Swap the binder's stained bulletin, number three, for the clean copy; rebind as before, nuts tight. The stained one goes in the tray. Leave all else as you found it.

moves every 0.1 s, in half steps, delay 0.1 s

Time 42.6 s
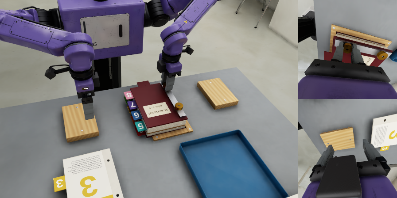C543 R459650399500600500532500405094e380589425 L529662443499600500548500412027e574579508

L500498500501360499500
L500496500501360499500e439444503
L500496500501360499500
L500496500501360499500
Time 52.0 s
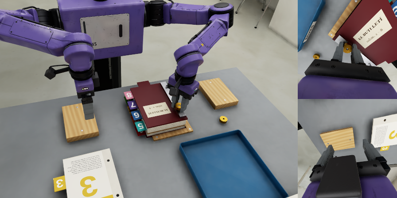C543 R459650399500600500532500405094e380589425 L539663415500600500418500557027e579607488

L500500500500348500500
L500500500500346500500
L500500500500344500500e486460503
L500500500500344500500
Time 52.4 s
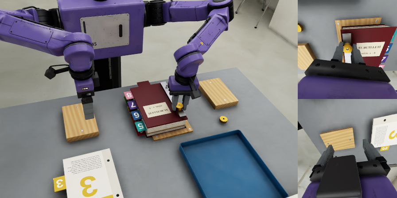C543 R459650399500600500532500405094e380589425 L539663415500600500402500481027e578601489

L500500500500344500500
L500500500500344500500e479456502
L500500500501344501500
L500500500501344501500
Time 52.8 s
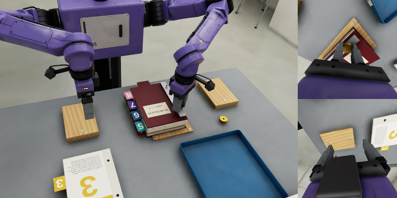C543 R459650399500600500532500405094e380589425 L539663415500600499448500415027e575594489

L500500500501344501500e472454501
L500500500501344499500
L500500500501344499500e467454499
L501500501501344499500
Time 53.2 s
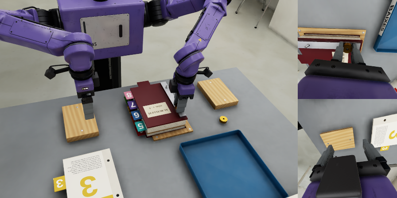C543 R459650399500600500532500405094e380589425 L538663415500600499528500404027e571587489

L501500501503344500500
L501500501503344500500e450450497
L501500501503344500500
L501500501503344500500e442452494
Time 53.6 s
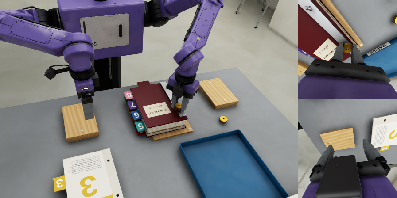C543 R459650399500600500532500405094e380589425 L538663415500600499590500456027e564579489

L500500500503344500500
L500500500501344499500e436456491
L500500500501344499500
L501500501501344499500
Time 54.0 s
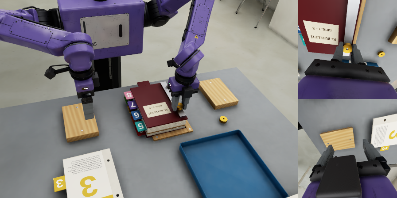C543 R459650399500600500532500405094e380589425 L538663415500600500593500536027e555572489

L501500501501346499500
L501500501501346499500e422472489
L501500501501346499500
L501500501501352499500
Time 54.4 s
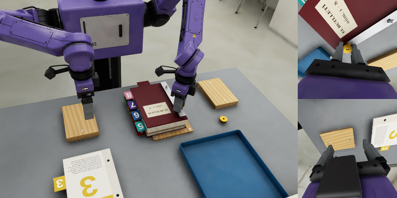C543 R459650398500600500532500405094e380589425 L538663415499600500536501593027e544566487

L501500501501390499500
hold
L501500501501472499500
hold
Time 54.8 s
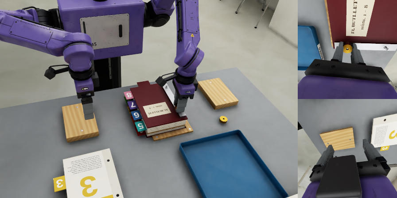C543 R459650398500600500532500405094e380589425 L538663415499600499481500598027e534564486

hold
hold
L501500501501546499513
L501500501501592499500e551512508
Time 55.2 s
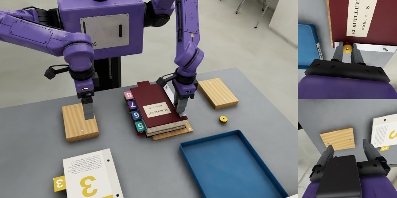C543 R459650398500600500532500405094e380589425 L538663415499600499479501598027e533564486

L500500500500630500500
L501500499500646500500
L501500499500652500500
L500498500500654500500e579532510
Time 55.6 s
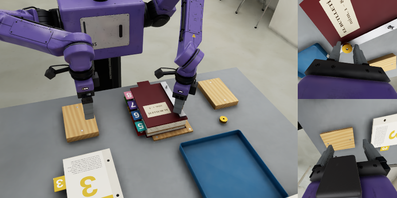C543 R459650399500600500532500405094e380589425 L539663415500600500543500590040e542566487

L500498500500656500500
L500498500499654501500
L501500499499654501500e571546507
L500500500499654501500
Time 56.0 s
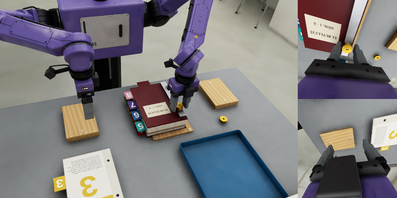C543 R459650399500600500532500405094e380589425 L539663415500600500596500530040e553571488

L500500500500656500500
L500500500500656500500e557552505
L500500500500654500500
L501500499499654501500
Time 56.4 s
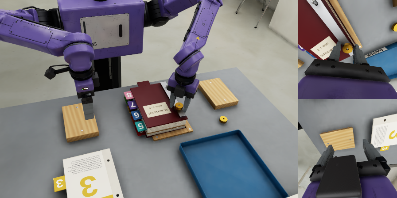C543 R459650399500600500532500405094e380589425 L538663415500600500586500449040e563578489

L501500499499654501500e544552503
L500500500499654501500
L500500500499654501500
L501500501500656500500e533552501
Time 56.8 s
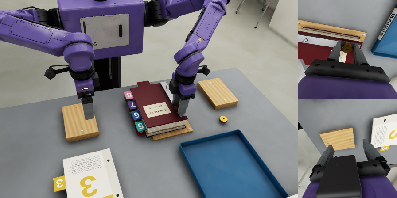C543 R459650399500600500532500405094e380589425 L538663415500600500521500402040e570586489

L500500500500656500500
L500500500500656500500
L500500500499654501500
L500500500499654501500e523548500
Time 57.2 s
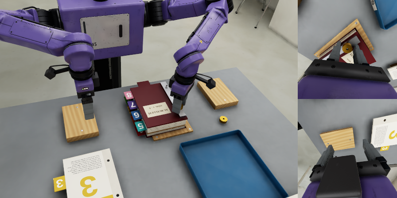C543 R459650398500600500532500405094e380589425 L539663415500600500442500418040e574594489

L501500501499654501500
L501500501499656501500
L500500500499656501500
L500500500500656500500e513546496
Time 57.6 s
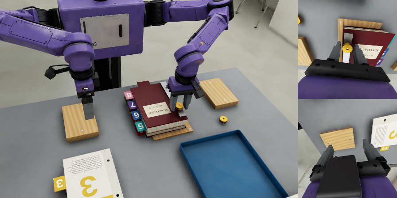C543 R459650399500600500532500405094e380589425 L539663415500600500401500487040e578600489

L500500500500656500500
L500500500500648500500
L501500499499608501500
L500500500499556501460
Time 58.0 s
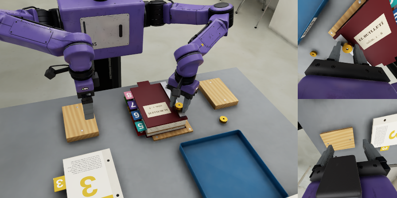C543 R459650398500600500532500405094e380589425 L539663415500600500422500563040e579607488

L500500500500482500500
L500500500500420500500
L500500500500376500500e493470502
L500500500500356500500
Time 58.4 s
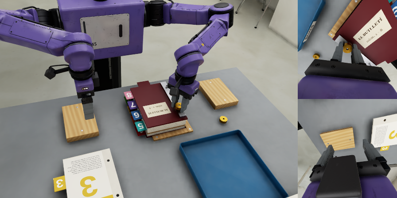C543 R459650399500600500532500405094e380589425 L539663415500600500418500557028e579607488

L500500500501348499500
L500500500501346499500e487462502
L500500500501344499500
L500500500501344499500
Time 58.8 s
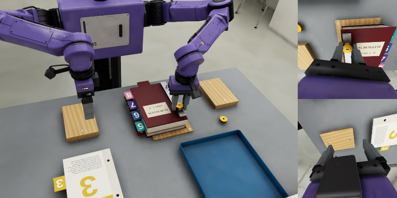C543 R459650399500600500532500405094e380589425 L539663415500600500402500481028e578601489

L500500500501344499500e482458502
L500500500501344499500
L500500500501344499500
L501500501501344499500e475454500
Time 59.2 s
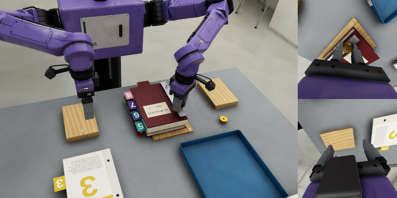C543 R459650399500600500532500405094e380589425 L539663415499600500448499415028e575595489

L501500501501344499500
L501500501501344499500
L501500501501344499500e463450498
L500500500503346500500
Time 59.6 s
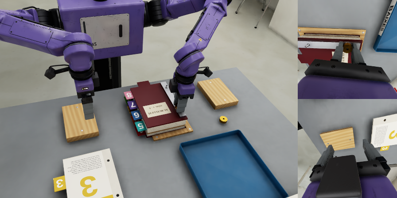C543 R459650399500600500532500405094e380589425 L538663415500600499528499404028e571587490

L500500500503346500500
L500500500503344500500e452450495
L500500500501344499500
L500500500501344499500
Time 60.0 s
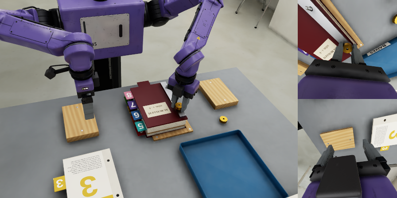C543 R459650399500600500532500405094e380589425 L538663415500600500590500456028e565579489

L501500501500344500500e441454495
L501500501500344500500
L501500501500344500500e435460493
L501500501501344499500
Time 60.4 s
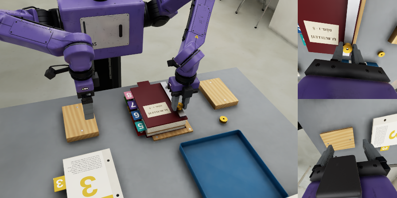C543 R459650399500600500532500405094e380589425 L538663415500600500593500536028e555572489

L501500501501344499500
L501500501501346499500e422470489
L501500501501346499500
L503500500501352499500
